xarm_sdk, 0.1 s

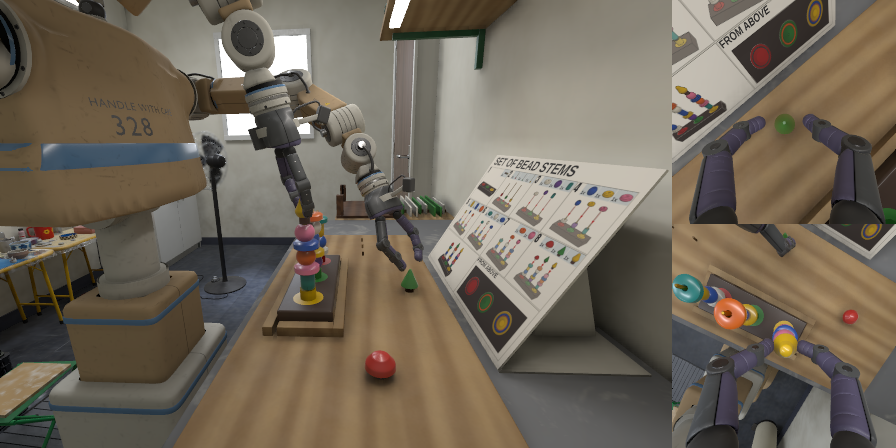R 381 -93 204, 24 11 -97, 42 -91 0, 24, tips 0 -19 145, 0 22 146. L 568 1 80, 42 -35 -84, -65 -76 0, 44, tips 0 30 146, 0 -30 147. Base. Camera 465 -577 300, -6 97 -25, 100 6 -2
right.set_servo_cartesian([380.5, -93.4, 203.6, 179.8, -15.1, 24.8])
right.set_gripper_position(162)
right.move_thumb(0.0, -18.8, 145.2)
right.move_index(0.0, 21.9, 145.6)
left.set_servo_cartesian([568.4, 0.9, 79.9, -179.8, -33.0, -40.3])
left.set_gripper_position(293)
left.move_thumb(0.0, 30.4, 146.3)
left.move_index(0.0, -29.7, 146.5)
base.move(0.0, 0.0, 0.0)

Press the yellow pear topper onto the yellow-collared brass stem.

right.set_servo_cartesian([380.2, -94.1, 204.7, 179.8, -14.9, 24.8])
right.set_gripper_position(203)
right.move_thumb(0.0, -22.8, 145.2)
right.move_index(0.0, 25.9, 145.6)
left.set_servo_cartesian([568.5, 1.2, 64.9, -179.7, -33.0, -40.3])
left.set_gripper_position(297)
left.move_thumb(0.0, 30.7, 146.3)
left.move_index(0.0, -30.0, 147.0)
base.move(0.1, 0.1, 0.0)
